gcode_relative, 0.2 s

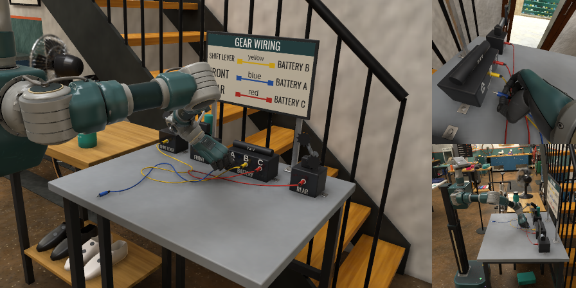R 668 -169 35, 48 -4 -87, -8 -100 0, 0, tips 19 35 106, 19 55 108, 6 45 63, -10 43 56, -22 41 51. Base. Camera -341 -846 545, 77 55 -33, 59 -81 4

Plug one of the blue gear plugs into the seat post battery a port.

G91 G1 X3.1 Y-0.2 Z0.6 A0.1 B0.6 C0.8 S0.4
